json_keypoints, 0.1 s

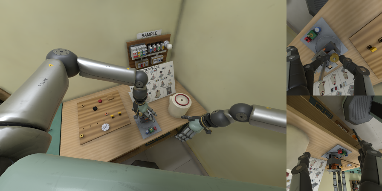R 399 -207 946, 11 46 -88, -97 25 1, 126, tips 0 -75 145, 23 74 147, 0 74 147, -23 74 146. L 456 63 957, 0 1 -100, 23 97 1, 23, tips 0 22 145, 23 -97 134, 0 -19 146, -23 -100 131. Base. Head 7 51. Camera 131 7 1568, 62 7 -78, 11 -99 0
{"right": {"points": [385.9, -262.5, 1052.0, 470.2, -225.8, 945.8, 328.8, -189.0, 946.8], "thumb": [0.0, -75.5, 144.7], "index": [23.0, 73.9, 146.6], "middle": [0.0, 73.7, 146.6], "ring": [-23.0, 74.1, 146.3]}, "left": {"points": [455.9, 62.4, 1077.4, 461.2, 84.0, 957.6, 451.6, 42.4, 957.2], "thumb": [0.0, 21.8, 144.9], "index": [23.0, -97.4, 133.8], "middle": [0.0, -18.6, 146.1], "ring": [-23.0, -100.1, 131.4]}, "base": [0.0, 0.0, 0.000], "head": [0.115, 0.890]}

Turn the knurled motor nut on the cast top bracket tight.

{"right": {"points": [386.0, -262.4, 1052.6, 470.4, -225.6, 946.5, 328.9, -189.0, 947.4], "thumb": [0.0, -75.9, 144.5], "index": [23.0, 74.4, 146.7], "middle": [0.0, 74.5, 146.3], "ring": [-23.0, 73.6, 146.2]}, "left": {"points": [456.0, 62.1, 1077.7, 460.4, 74.0, 957.8, 452.4, 52.1, 957.6], "thumb": [0.0, 8.8, 139.9], "index": [23.0, -94.4, 135.8], "middle": [0.0, 0.4, 139.1], "ring": [-23.0, -94.1, 136.4]}}
